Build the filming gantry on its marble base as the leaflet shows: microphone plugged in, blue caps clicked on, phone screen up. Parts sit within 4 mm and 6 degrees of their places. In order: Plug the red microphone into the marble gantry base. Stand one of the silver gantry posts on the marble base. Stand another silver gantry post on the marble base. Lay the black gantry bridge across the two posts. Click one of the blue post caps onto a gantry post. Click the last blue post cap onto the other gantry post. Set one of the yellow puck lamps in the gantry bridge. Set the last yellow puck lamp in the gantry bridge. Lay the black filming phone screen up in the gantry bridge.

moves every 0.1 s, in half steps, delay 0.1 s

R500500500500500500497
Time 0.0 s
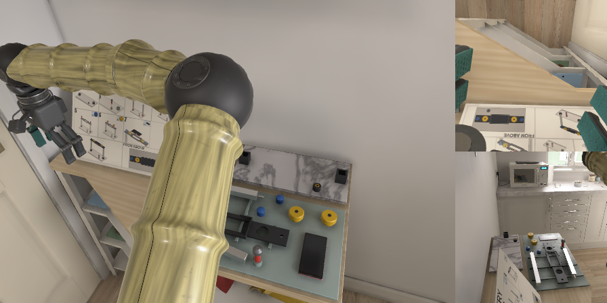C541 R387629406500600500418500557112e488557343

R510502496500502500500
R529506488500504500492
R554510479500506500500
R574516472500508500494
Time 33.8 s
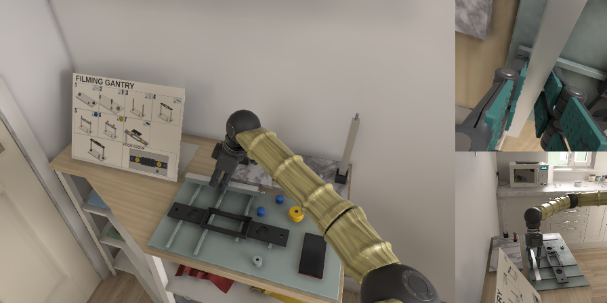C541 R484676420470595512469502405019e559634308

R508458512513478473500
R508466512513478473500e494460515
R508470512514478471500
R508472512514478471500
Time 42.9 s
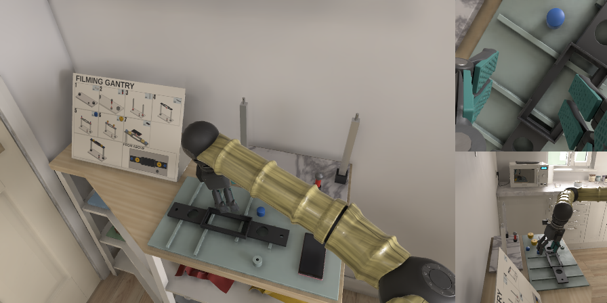C541 R490668397521597514494516401077e563625305

R491504468488526523503
R492506471489522521504
R494506478491518518500
R494504483493514512500
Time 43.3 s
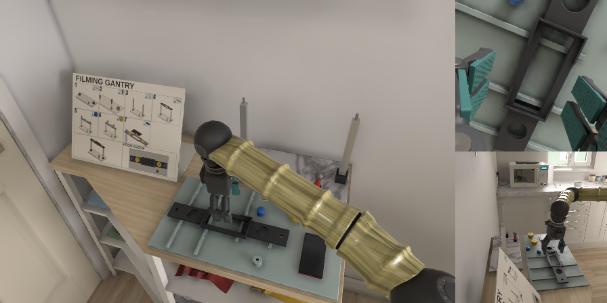C541 R489670390506600504473505404081e567626301

R497500492
R499500497
hold
hold
R500518500
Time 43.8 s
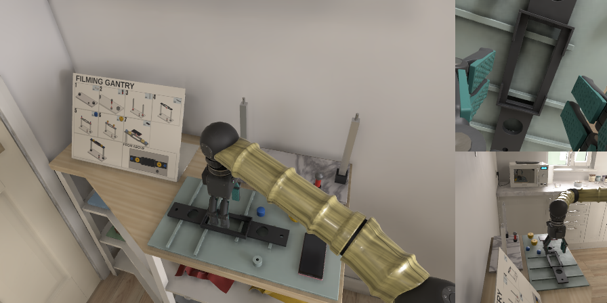C541 R488671388501600500467500406081e568628299

R499534502
R499546502499500502500
R500546500
R501544498e499526493
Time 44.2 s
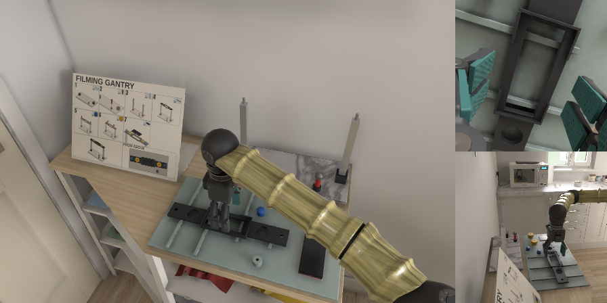C541 R488677388500600500467500405081e567630299

R500534500e498522495
R498520499e496514500
hold
hold
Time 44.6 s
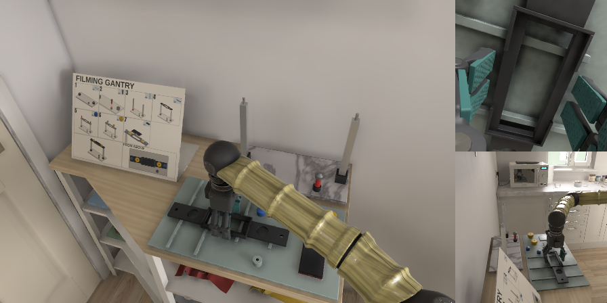C541 R488684388500600500467500405081e567635298

R500500500500500500460
R500500500500500500460
R500500500500500500460
R500500500500500500460
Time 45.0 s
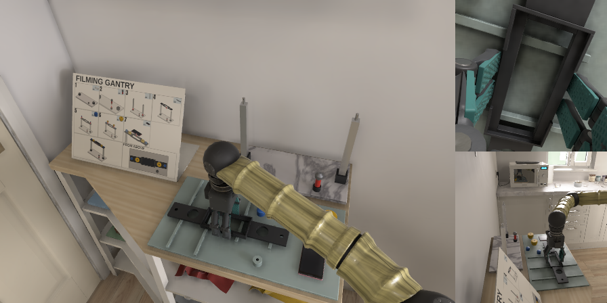C541 R488684388500600500467500405067e567635298

R500500500500500500490
R500498500500500500490
R499498502500500500490
hold
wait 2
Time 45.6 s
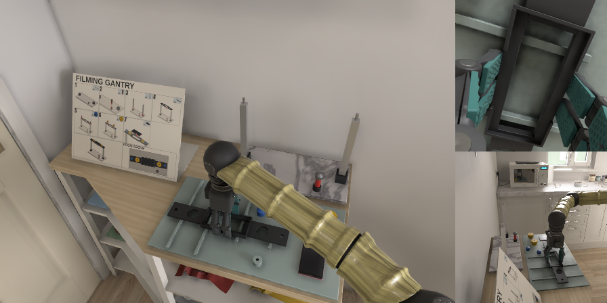C541 R488684388500600500467500405066e567635298

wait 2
R500482500
R500460500
R507434505
R516418513e503460508
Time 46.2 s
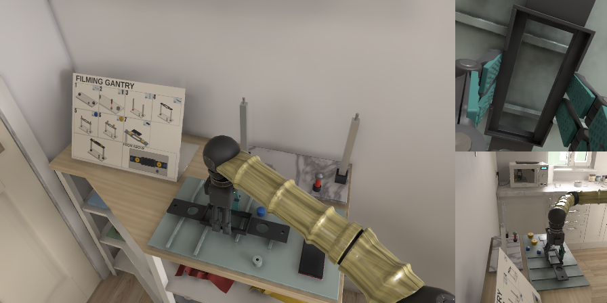C541 R488679388500600500467500405066e567633298

R532414526e504458506
R546418536e503448508
R552422541e506416507
R554422543e505420504
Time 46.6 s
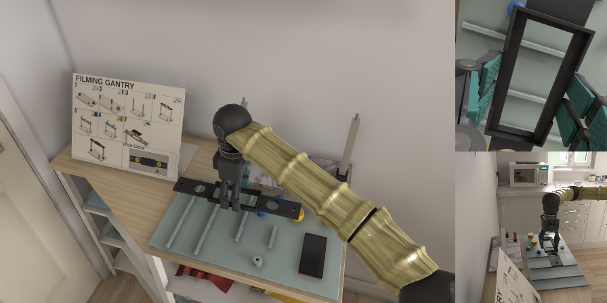C541 R496661394499600499468499405066e568623300

R552420543e500430506
R552420543
R554420543e493420508
R554420543e490426509
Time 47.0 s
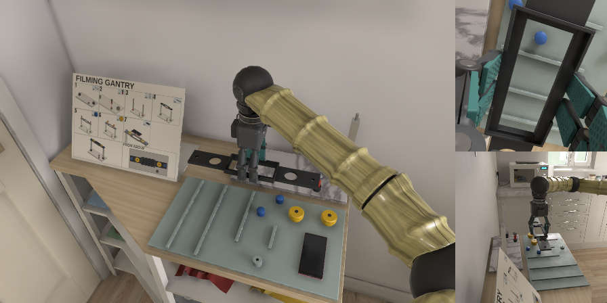C541 R508644403499600499467499405066e568607301

R554420542e488428508
R552426543e486430507
R554428548e479438515
R556436553e473458524
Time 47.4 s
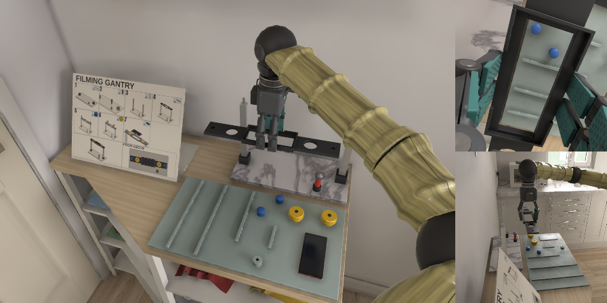C541 R520627413499600499467499405066e565591303

R560452565e464472535
R560470574e456486549
R555490577
R548500574
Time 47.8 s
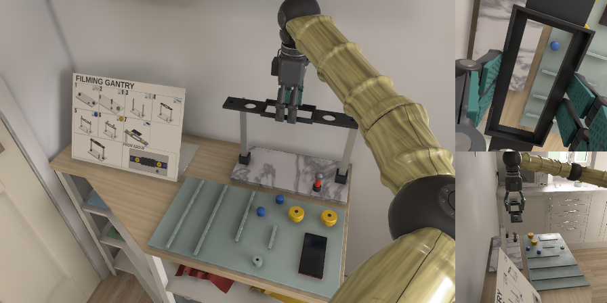C541 R533618427499600499467499405066e558584311

R537504558
R523504538
R512502518
hold
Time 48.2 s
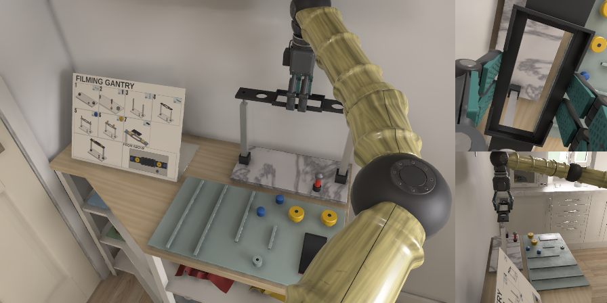C541 R541619438499600499467499406066e548584320

R500500500
hold
hold
R497504501
R497506501501500498500
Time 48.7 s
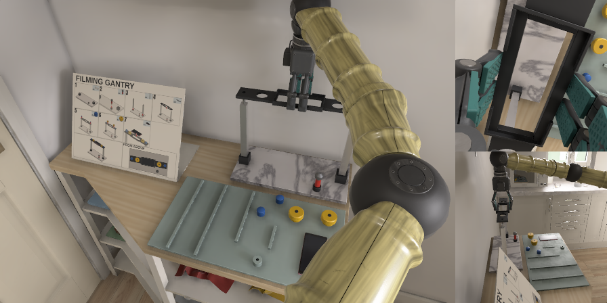C541 R541619438500600500467500406066e548584320

R497508501
R500508500
R500510500
R500510500
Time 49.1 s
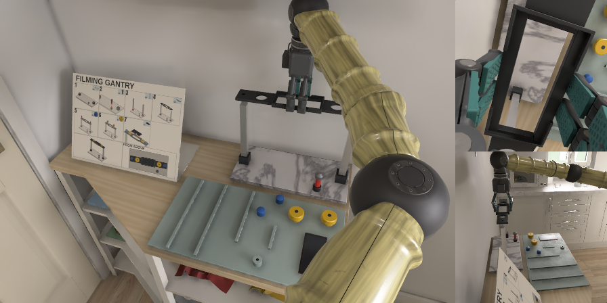C541 R541621438501600500467500406066e548584320

R498510499
R498508499
R500508500
R499510502
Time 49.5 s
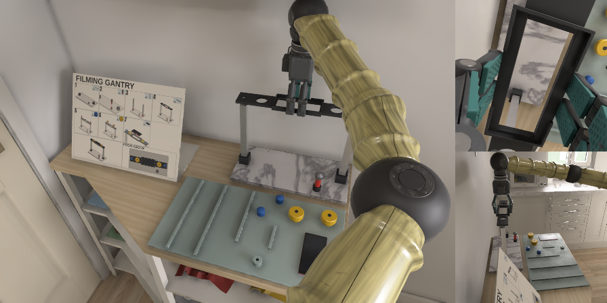C541 R541623438501600500467500406066e549586320

R497510501
R498508499
R501508498
R500508500
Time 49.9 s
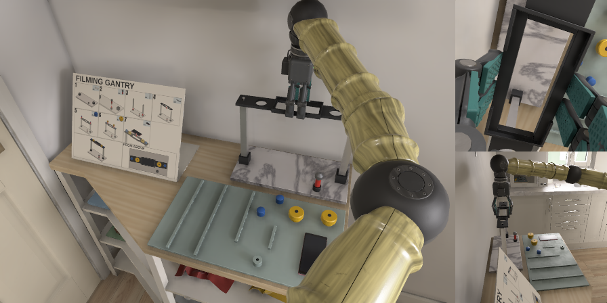C541 R540625439501600500467500405066e549587320

R500510500
R498508499
hold
R500502500
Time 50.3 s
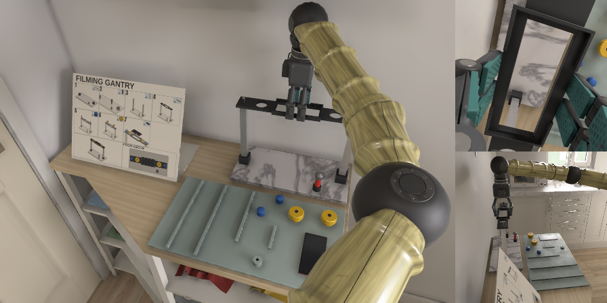C541 R541627438500600500467500406066e550588320

hold
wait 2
R500498500500500500500
hold
hold
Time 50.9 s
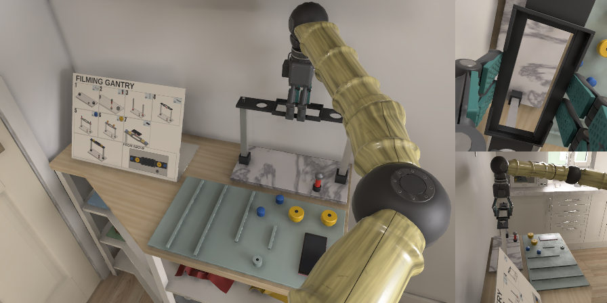C541 R541627438500600500467500406066e550588320

hold
R498500499500500500513
hold
hold
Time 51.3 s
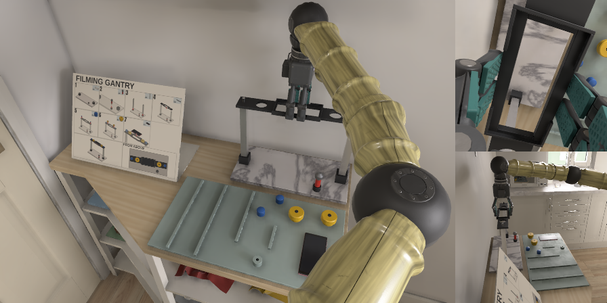C541 R541627438500600500467500405071e550588320

hold
R500492500
R500478500
R492468488
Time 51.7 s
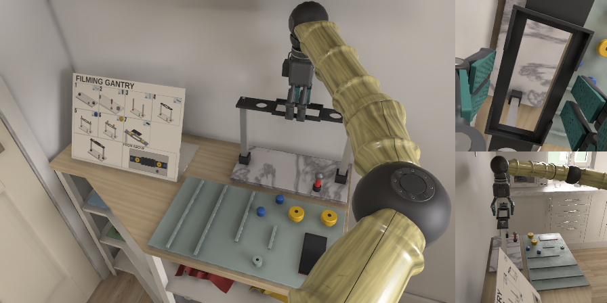C541 R541626438500600500467500406080e550587320

R478472459
R467484433
R461496415
R456512413
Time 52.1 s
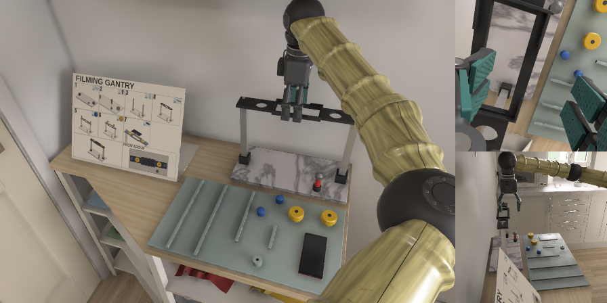C541 R536621428501600501467501406080e555585313

R453534418e551524445
R456554428497500501495e542538455
R463572442
R467584454497500501488
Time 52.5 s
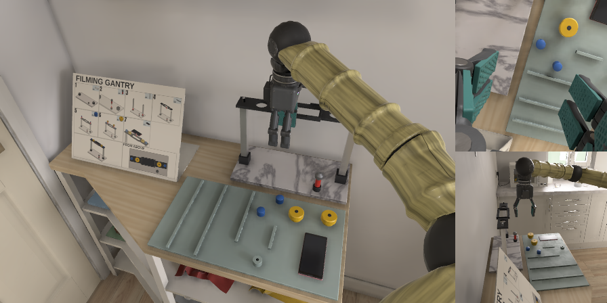C541 R526630412501600501467501406074e566589301

R467592460
R468592463499500502490
R471592466e516552483
R471592471499500502491
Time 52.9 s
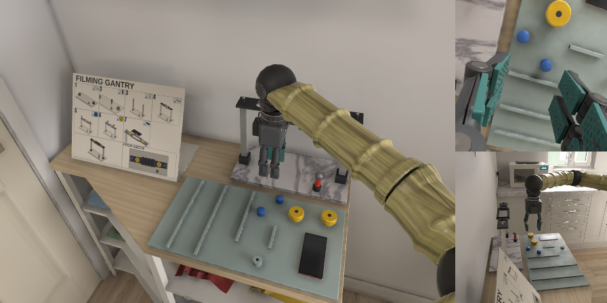C541 R519649403501600501467501406054e571597296

R472588473
R476574479500500500494
R483556484
R489534489
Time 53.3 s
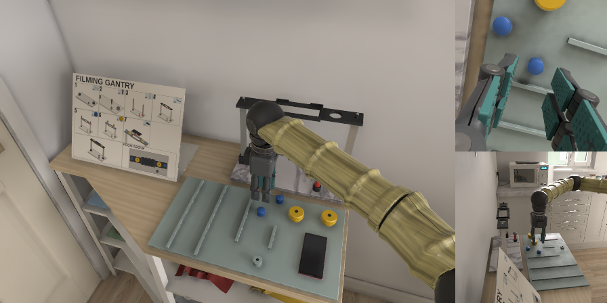C541 R514667398501600500467501406039e573606294

R495516496
hold
hold
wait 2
R500516500
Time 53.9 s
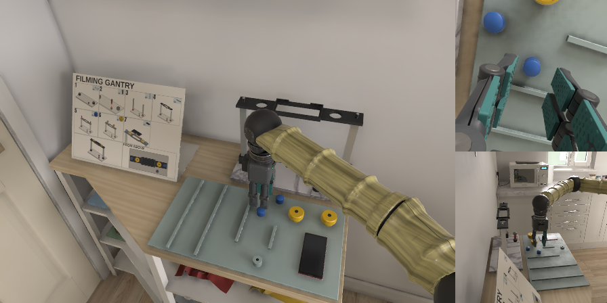C541 R513670397500600500467501406039e573608294

R500532500498500499500
R501544498e497532503
R501548498e497536501
R501546498e502522496
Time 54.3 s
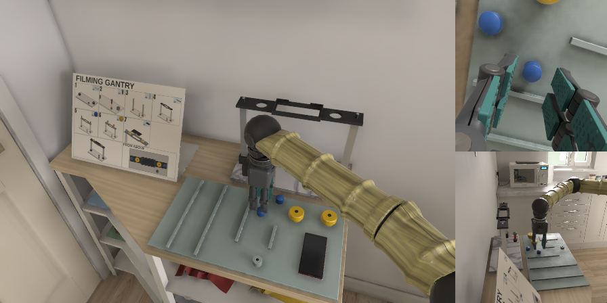C541 R513675397501600499467500406039e573612294

R500534500e501514498
R497518501
hold
hold
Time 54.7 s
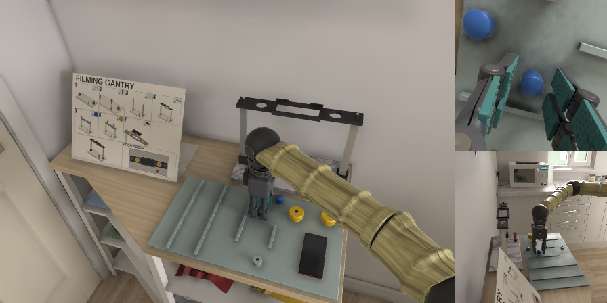C541 R513683397501600499467500406039e572616294

R500500500499500502461
hold
hold
hold
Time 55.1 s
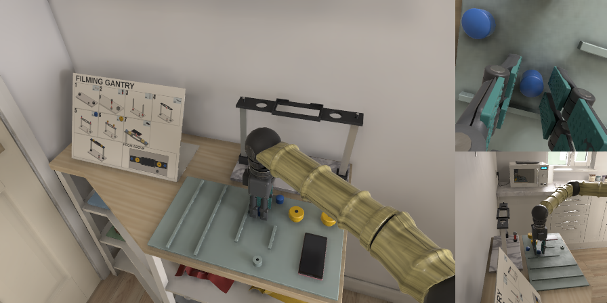C541 R513683397500600499467499406022e572616294

hold
hold
R500482500
R499460502
